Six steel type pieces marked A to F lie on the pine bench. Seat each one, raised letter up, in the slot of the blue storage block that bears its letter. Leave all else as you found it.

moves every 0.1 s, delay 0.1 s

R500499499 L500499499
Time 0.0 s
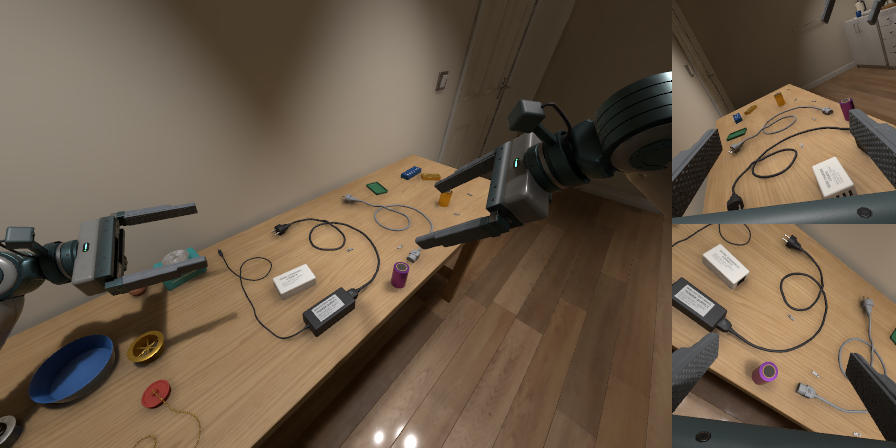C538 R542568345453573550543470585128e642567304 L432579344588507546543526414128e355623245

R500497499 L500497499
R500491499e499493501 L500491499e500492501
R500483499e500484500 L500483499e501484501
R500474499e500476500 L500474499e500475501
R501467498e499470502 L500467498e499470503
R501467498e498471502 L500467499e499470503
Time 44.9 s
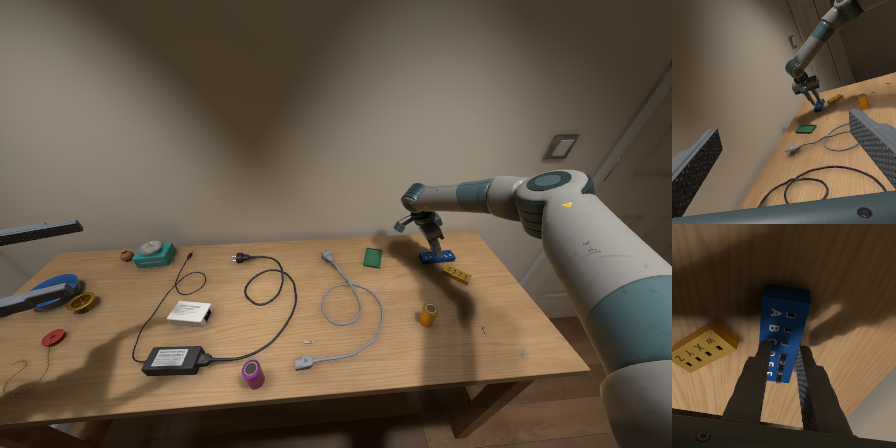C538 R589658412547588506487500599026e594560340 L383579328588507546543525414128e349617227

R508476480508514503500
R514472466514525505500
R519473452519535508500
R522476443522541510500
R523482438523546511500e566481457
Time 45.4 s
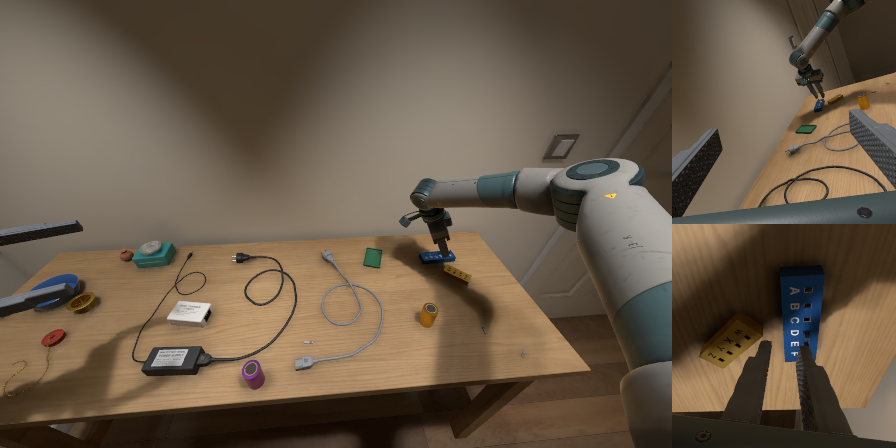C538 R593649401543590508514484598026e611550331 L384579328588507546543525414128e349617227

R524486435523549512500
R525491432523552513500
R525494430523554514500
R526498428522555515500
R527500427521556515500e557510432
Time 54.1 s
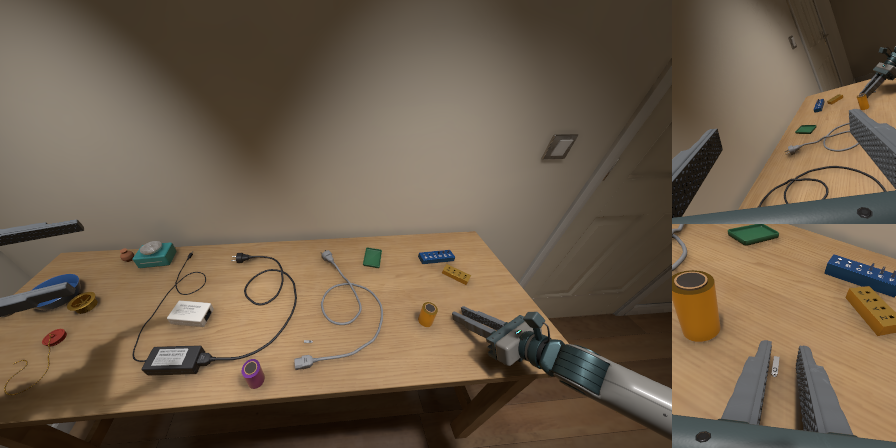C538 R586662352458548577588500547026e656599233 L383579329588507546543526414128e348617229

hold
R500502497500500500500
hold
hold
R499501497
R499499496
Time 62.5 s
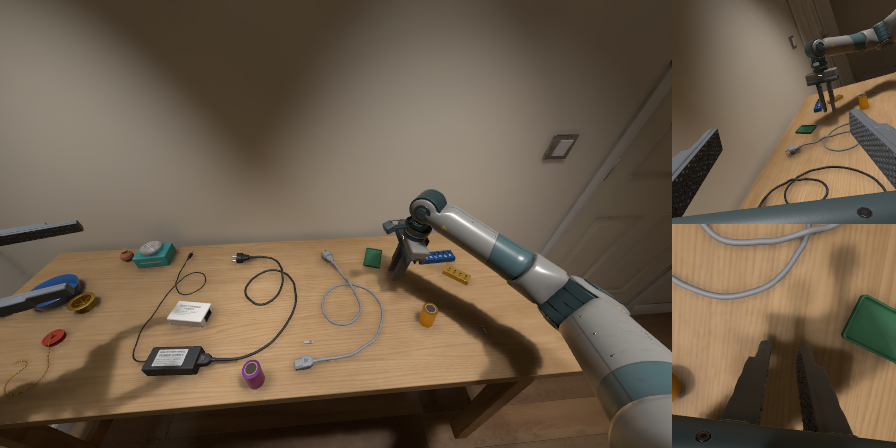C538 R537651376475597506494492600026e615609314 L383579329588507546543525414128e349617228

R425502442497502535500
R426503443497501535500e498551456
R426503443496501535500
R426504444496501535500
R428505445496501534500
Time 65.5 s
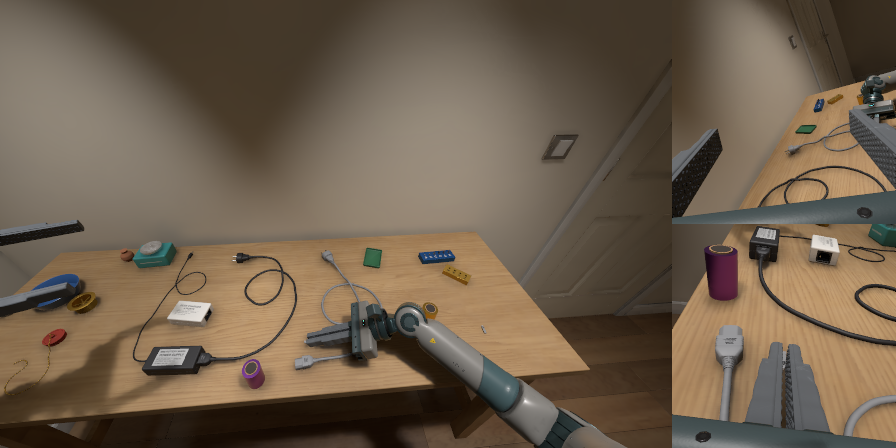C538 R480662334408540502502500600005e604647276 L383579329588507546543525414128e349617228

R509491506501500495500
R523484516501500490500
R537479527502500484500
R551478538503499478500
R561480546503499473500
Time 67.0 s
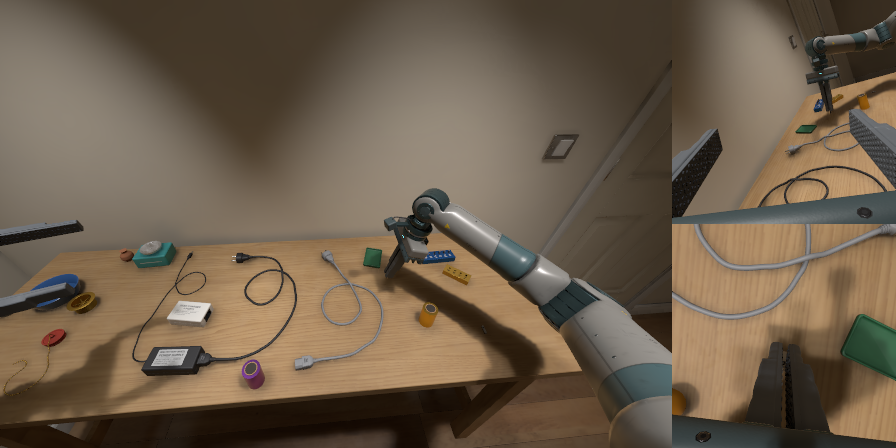C538 R544649383484599505492494600005e612602320 L383579329588507546543525414128e349617228

R574497555501498466500
R574498555501498466500
R570500552501497468500
R564502547500497471500
R549506536500498477500
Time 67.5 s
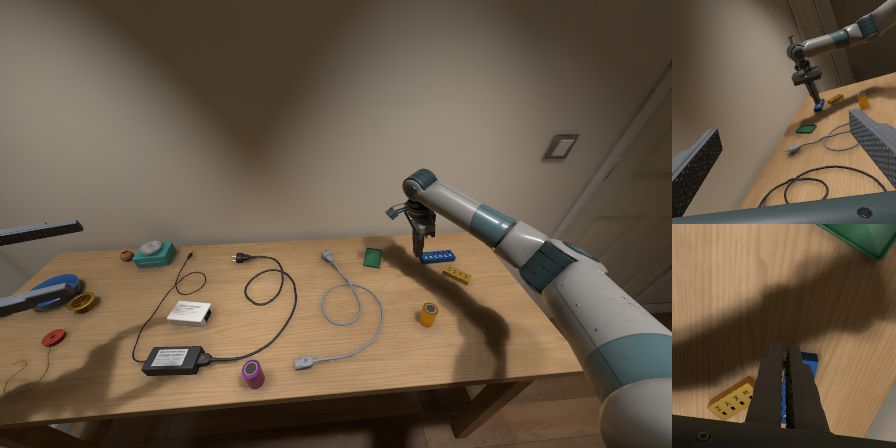C538 R572648404526596504488499599005e602589331 L383579329588507547543525414128e349617228

R534509524501498484500
R519510513
R509509506
R504508501
R502507500500500499500
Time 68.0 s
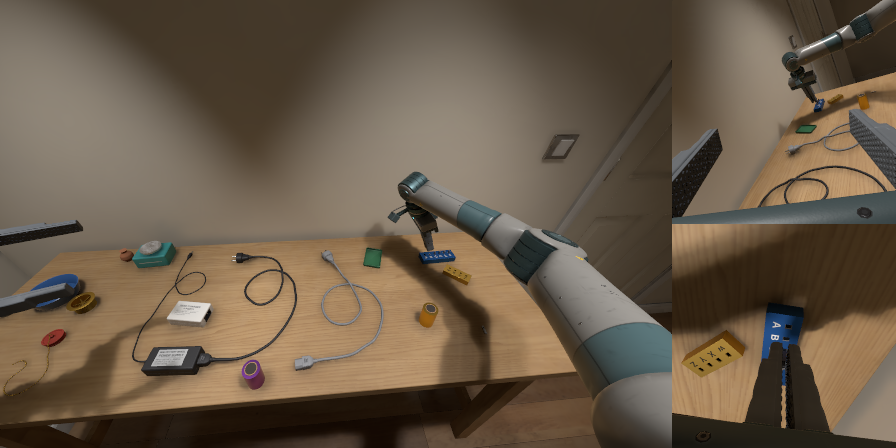C538 R580652410540592505486500599005e598588334 L383579328588507546543525414128e349617228

hold
hold
R500500499
hold
hold
R501505499
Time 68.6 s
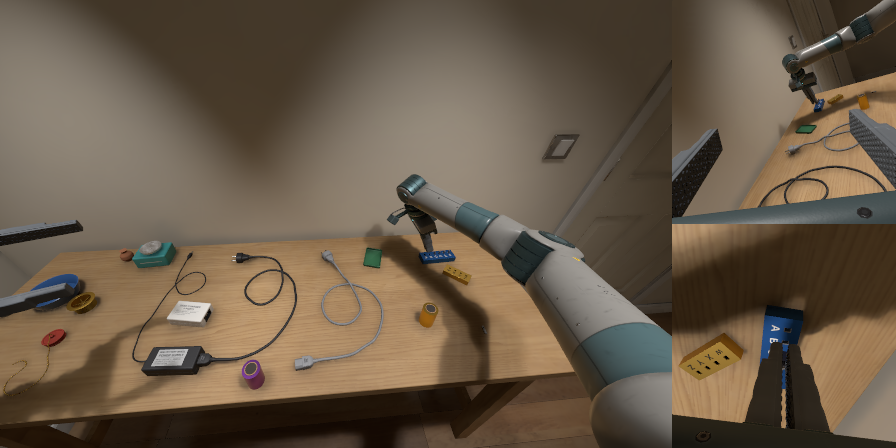C538 R580653411540591505487500599005e597588334 L383579328588507546543525414128e349617228

R501509499
R501511499
R501510499e495508499
R501508499
R500507499
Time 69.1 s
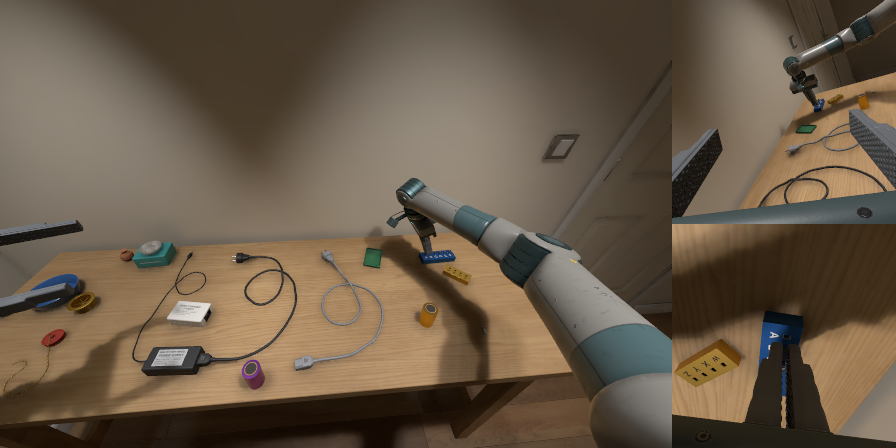C538 R580656411540591505487500599005e596590333 L383579328588507546543525414128e349617228

R500505499
R500505499
hold
hold
hold
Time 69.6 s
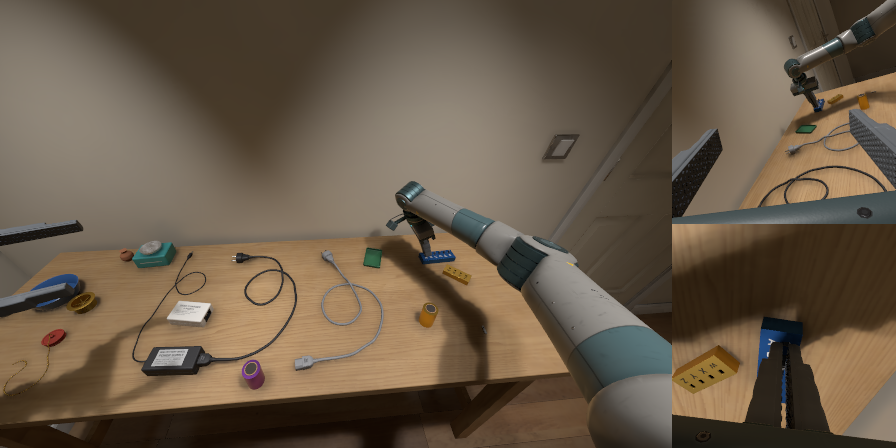C538 R580658411540591505487500599005e595591333 L383579328588507546543525414128e349617228

hold
R501499499500500501521
hold
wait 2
R502496497499499500500
R502490494497498500500
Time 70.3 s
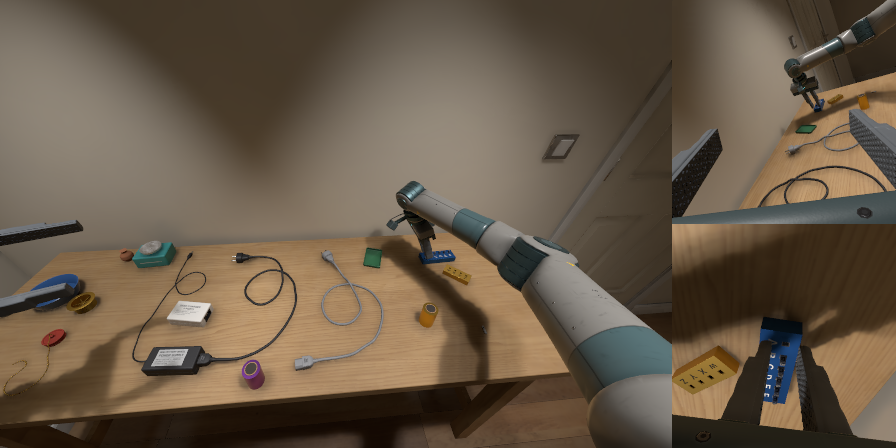C538 R580658411540592505487500599026e596591333 L383579328588507546543525414128e349617228

R506485483490493502500
R510481467479485505500
R515482450469478509500e521479497
R519486438462472514500e526470497
R521490430459468519500e529464497
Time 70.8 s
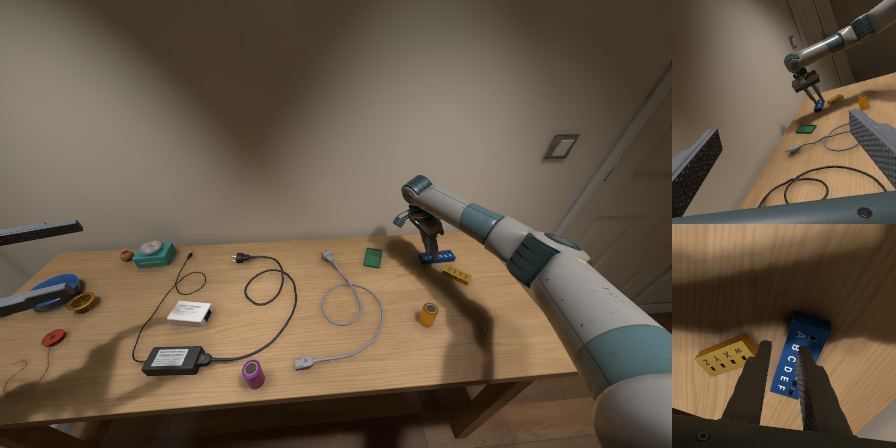C538 R583653400535593491470521593026e603585332 L383579328588507546543525414128e349617228

R522494426457467523500e527464495
R522497425458468528500e525469493
R522500425459469532500e520475494
R523502425461471536500e519481492
R522505425464473539500e517488492
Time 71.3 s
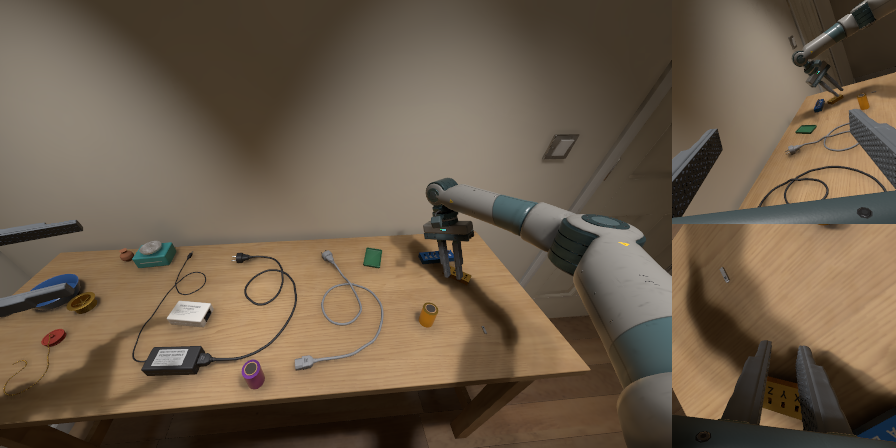C538 R591652372519586452425544549026e614573329 L383579329588507546543525414128e349617228

R522507427467476540500e517502489
R520509432471479540500e517515485
R517510443477484535500e513523487
R512511459483489526500
R507508475490494516500
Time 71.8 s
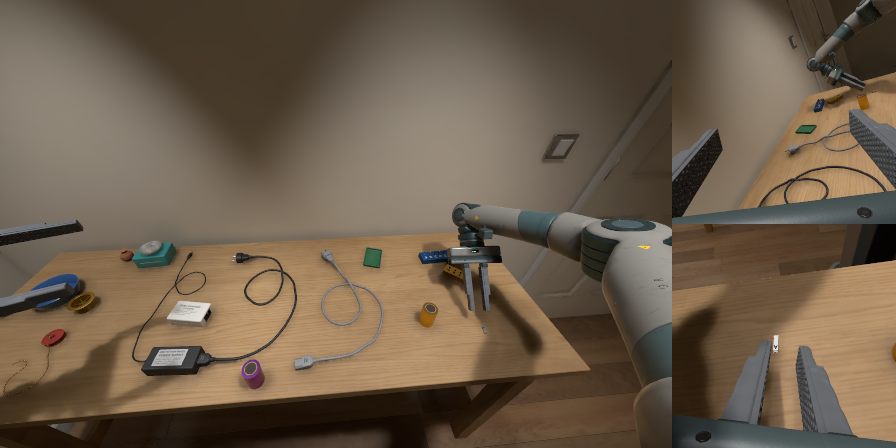C538 R599655347499564423401510509026e621577323 L383579329588507546543525414128e349617228

R503505487495497508500
hold
R501500497
hold
hold
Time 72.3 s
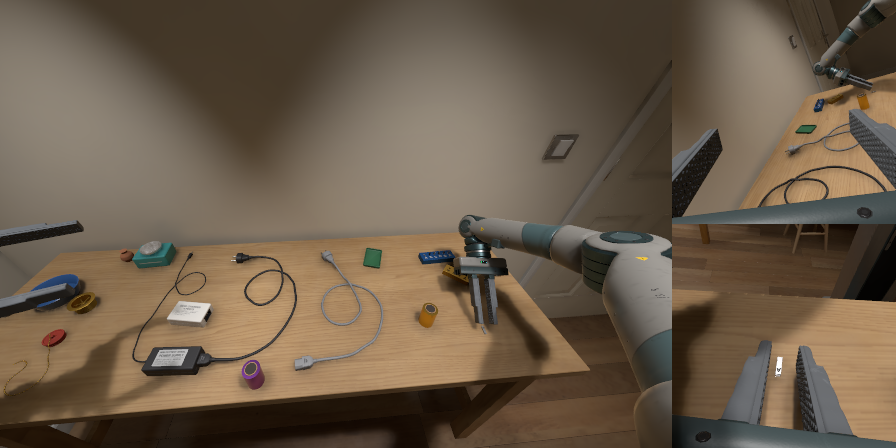C538 R600657342496559419400500505026e621579323 L383579329588507546543525414128e349617228

hold
R501504499
R502509498
R502513498
R501514498
R501511499
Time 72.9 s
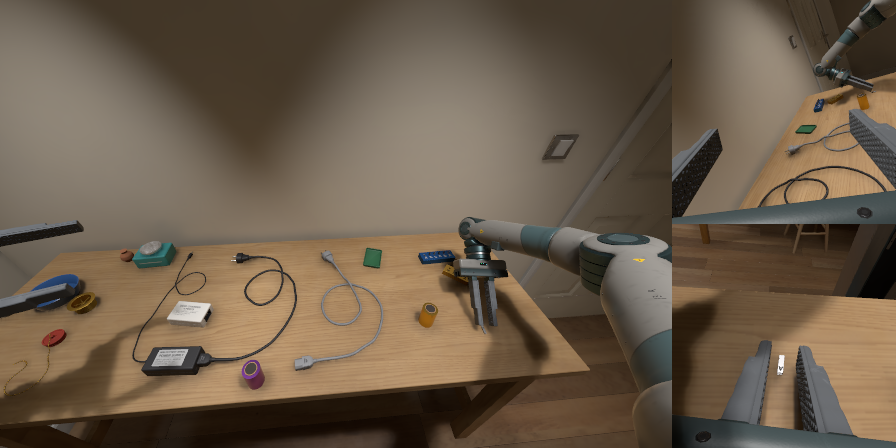C538 R600660342496559419400500505026e620581323 L383579329588507546543525414128e349617228

R500508499
hold
R500502499
hold
hold
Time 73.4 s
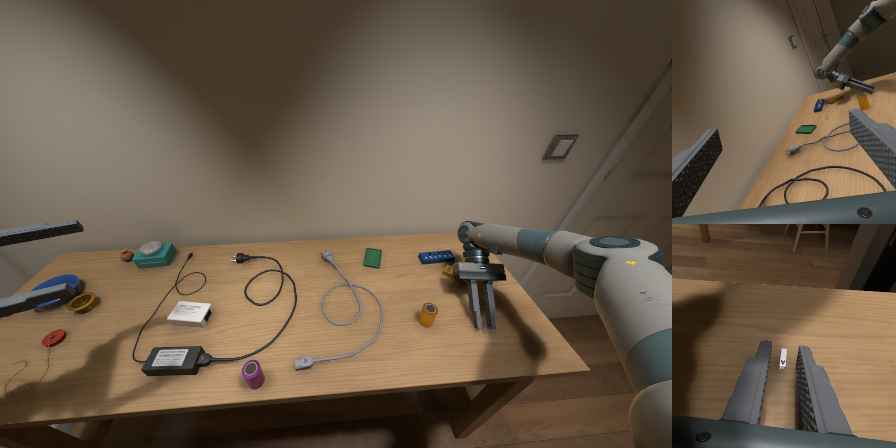C538 R600663342496559419400500505026e619582323 L383579329588507546543526414128e349617228

R500502499500500500474
hold
hold
hold
R501501499
R500496501502500498500
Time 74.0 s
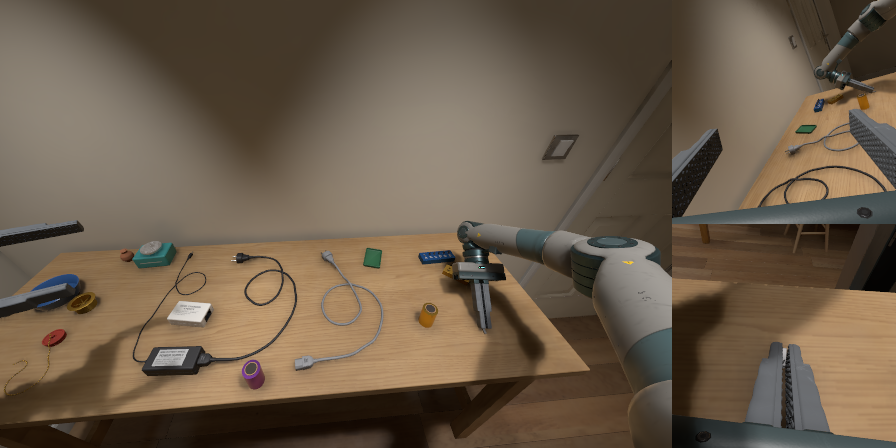C538 R600663342496558419400500505005e619583323 L383579329588507546543525414128e349617228

R498490506503501495500
R492481521509505483500
R486474538516509471500e487465517
R480473554523514461500e476454524
R477475564529517456500e466454529
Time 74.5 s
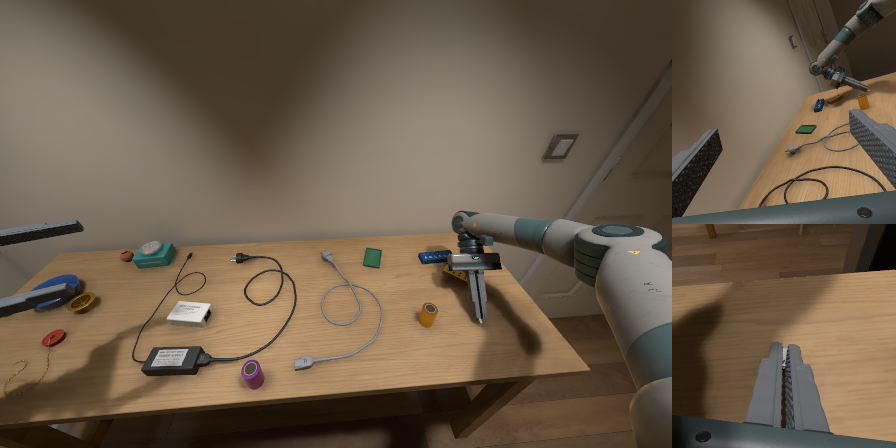C538 R597656352507569428404524514005e616573327 L383579329588507546543525414128e348617228

R476480569534521455500
R475483571538523456500
R475487571542525460500
R475489571545526464500
R475492571547527468500
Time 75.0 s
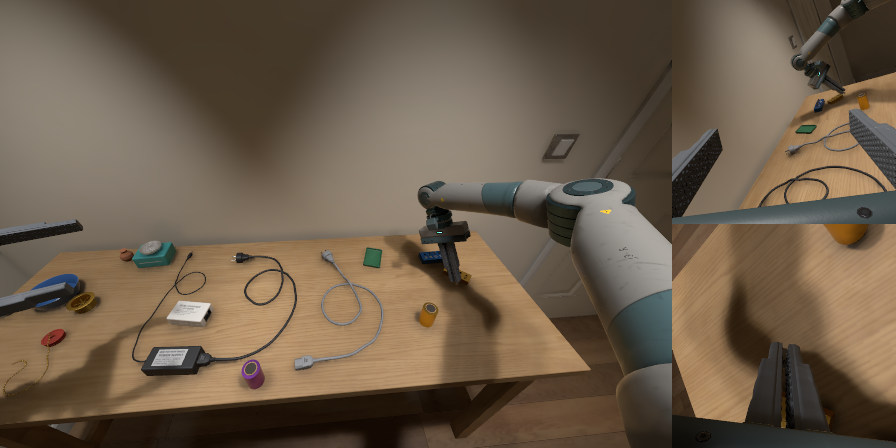C538 R587650379535585461441553561005e601560337 L383579328588507546543525414128e349616228

R475495571549527473500
R476498569550526478500
R478502563548523482500
R483506549539518488500
R488510534528512493500
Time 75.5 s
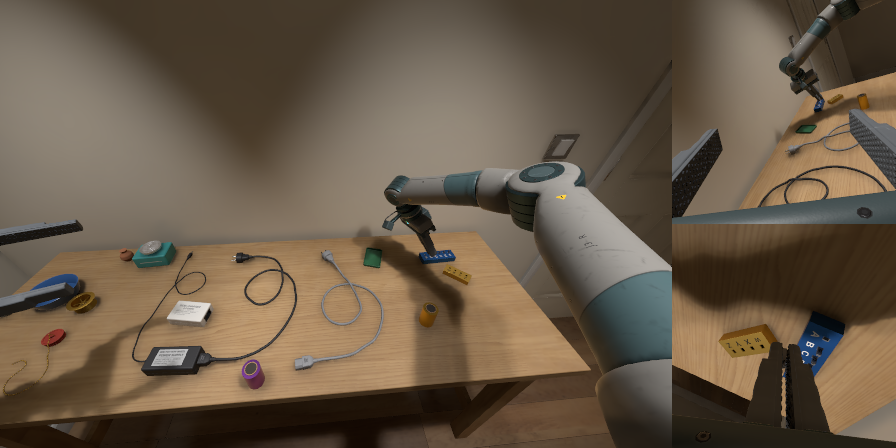C538 R578649405556583499481514597005e586558342 L384579328588507546543525414128e349616228

R494511519517506497500
R499511508
R501508502
R501506500
R501503499500500500500
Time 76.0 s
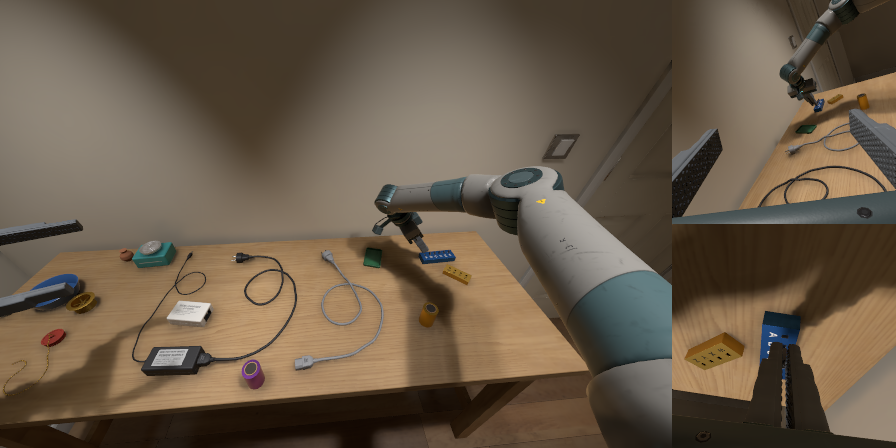C538 R576653410558581508486500599005e583561343 L384579328588507546543525414128e349617228

hold
hold
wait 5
R501503498500501500500
R501506498
R500508498
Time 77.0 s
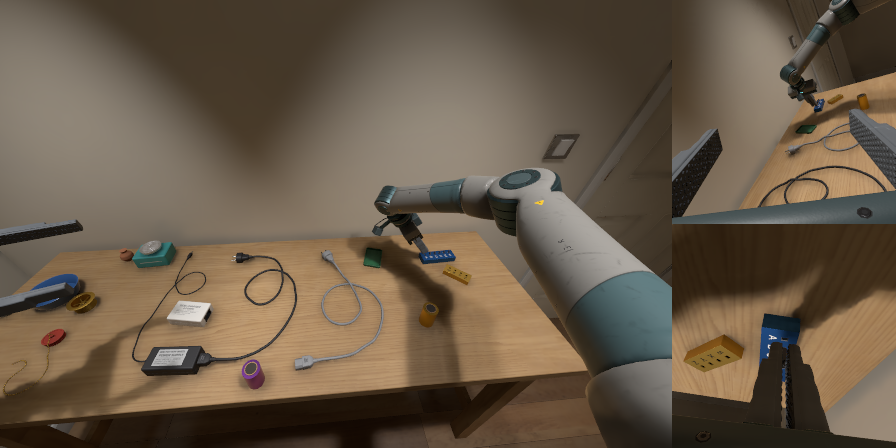C538 R576654410558581508486500599005e582562343 L384579328588507546543525414128e349617228

R500508499500501500500
R501506499
R501505499
R501503499
R501503499
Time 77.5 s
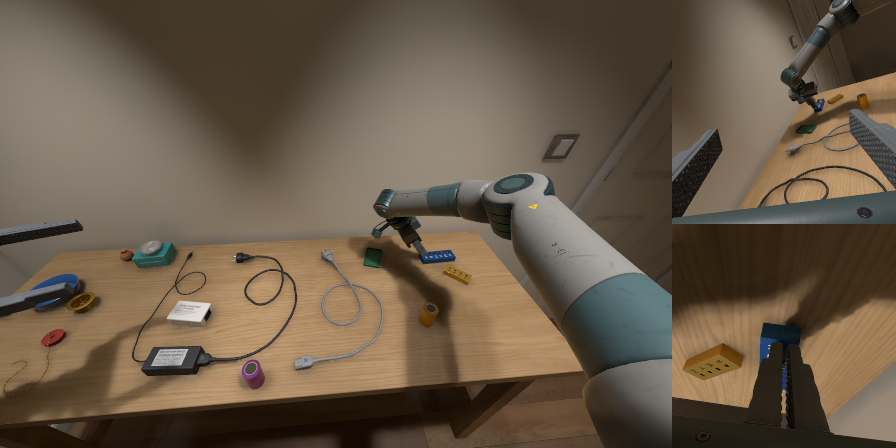C538 R576657410558581507488500599005e581564343 L384579328588507546543525414128e349617228

hold
hold
hold
hold
R501499499500500500540
R501499499500500500540
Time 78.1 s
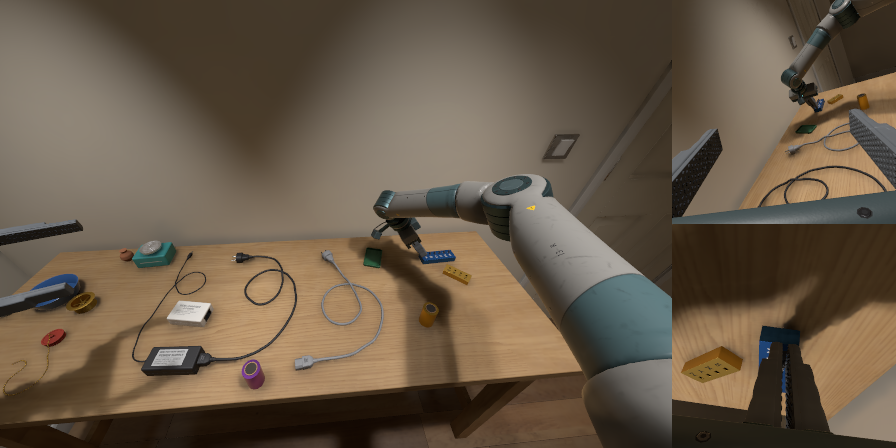C538 R576658410558581507488500599005e581564343 L384579328588507546543525414128e349617228

R501499499500500500540
R501499499500500500517
hold
hold
R501496499
R500490499
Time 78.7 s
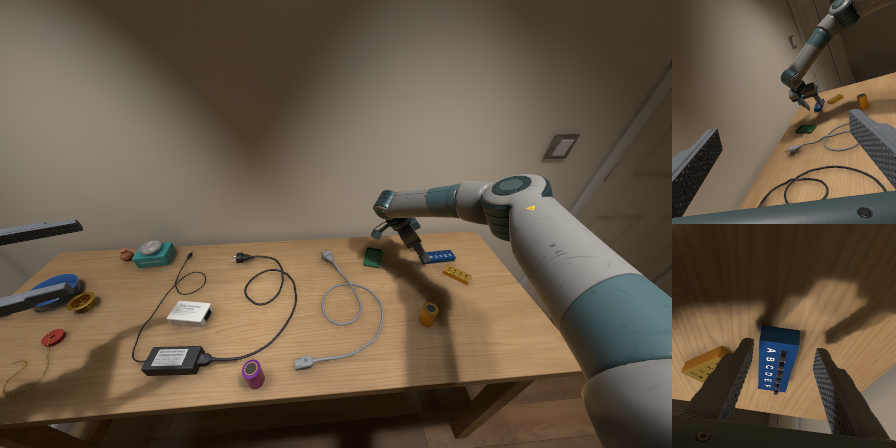C538 R576658410558581507488501599060e581564343 L384579328588507546543525414128e349617228

R498477498
R495461498
R493447498
R492440498
R493444498
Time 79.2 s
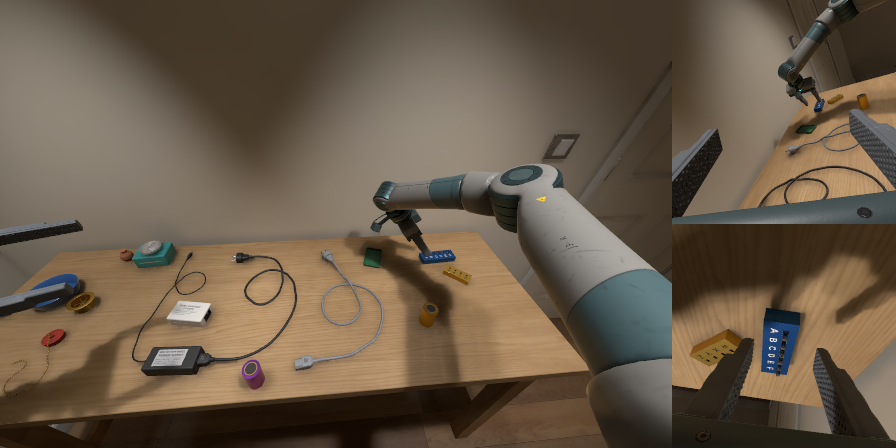C538 R574646410558581507487500599060e583555343 L384579328588507546543525414128e349617228

R495456498
R498471498
hold
hold
R501498499
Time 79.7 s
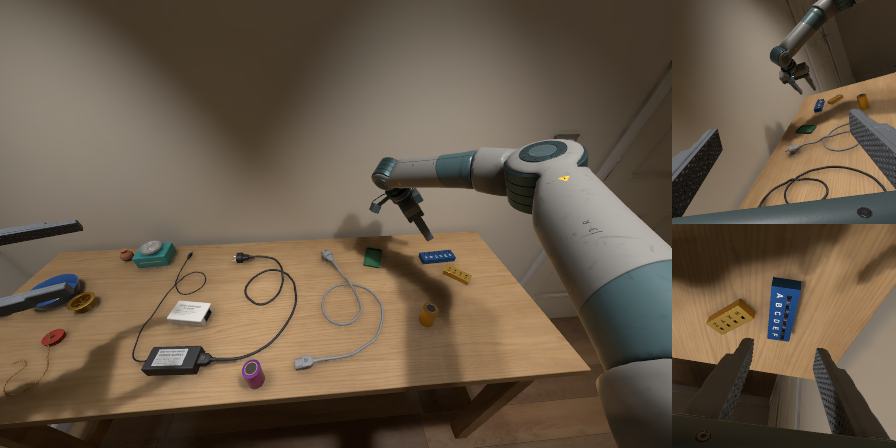C538 R572632410558581507487500599060e584548342 L384579328588507546543525414128e349617228

hold
hold
hold
hold
hold
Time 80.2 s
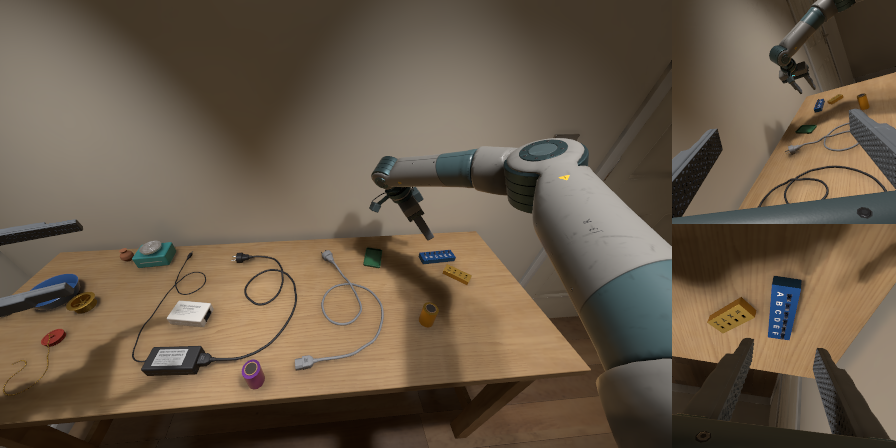C538 R572631410558581507488500599060e584548342 L384579328588507546543525414128e349617228

hold
hold
hold
hold
hold
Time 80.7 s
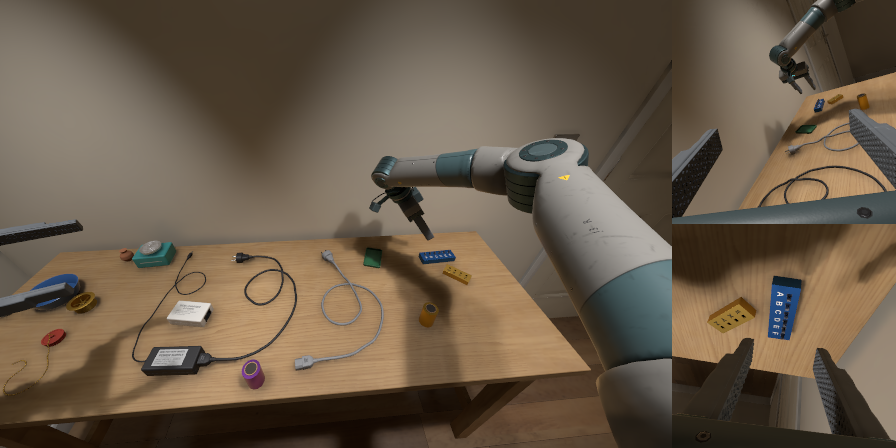C538 R572631410558581507488500599060e584548342 L384579328588507546543525414128e349617228

done
